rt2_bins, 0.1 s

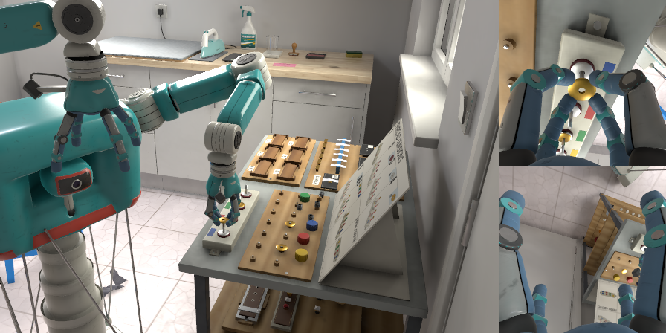R 438 -88 1156, 0 0 -100, 0 100 0, 126, tips 0 -73 123, 72 0 123, 0 72 123, -72 0 123. L 404 234 870, -1 0 -100, -8 -100 0, 23, tips 0 18 123, 19 0 122, 0 -19 123, -18 0 122. Base. Camera 1072 -431 1450, -60 68 -42, 75 67 2

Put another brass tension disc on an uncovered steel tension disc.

0 128 128 128 128 128 128 0 128 128 128 128 128 128 128 128 128 128 128 128 128 128 124 128 128 128 239 128 128 128 128 128 128 128 128 128 128 128 128 128 128 128
